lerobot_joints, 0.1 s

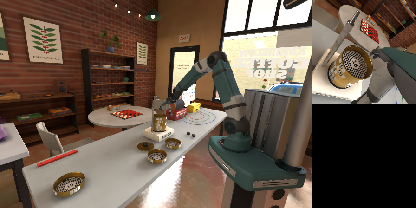R joints 66 20 110 12 0, 302 -507 214, 1 -1 -100, 40 -91 1, 96, tips 15 -37 106, 21 130 107, 4 130 108. Torso joints 594. Base. Camera 527 577 550, -12 -97 -22, -99 12 4
{"j1.pos": 66.0, "j2.pos": 20.3, "j3.pos": 110.2, "j4.pos": 12.1, "j5.pos": 0.2, "grip.pos": 100, "thumb_x.pos": 15.0, "thumb_y.pos": -36.6, "thumb_z.pos": 106.2, "index_x.pos": 21.2, "index_y.pos": 129.8, "index_z.pos": 107.1, "middle_x.pos": 3.9, "middle_y.pos": 130.3, "middle_z.pos": 108.5, "t1.pos": 594.4, "forward.pos": 0.0, "left.pos": 0.0, "turn_left.pos": 0.0}

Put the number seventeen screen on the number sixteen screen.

{"j1.pos": 64.1, "j2.pos": 13.8, "j3.pos": 119.8, "j4.pos": 8.9, "j5.pos": 0.0, "grip.pos": 100, "thumb_x.pos": 15.0, "thumb_y.pos": -36.7, "thumb_z.pos": 106.1, "index_x.pos": 21.1, "index_y.pos": 129.6, "index_z.pos": 107.2, "middle_x.pos": 3.9, "middle_y.pos": 130.5, "middle_z.pos": 108.4, "t1.pos": 594.4, "forward.pos": -0.4, "left.pos": 0.0, "turn_left.pos": 0.0}
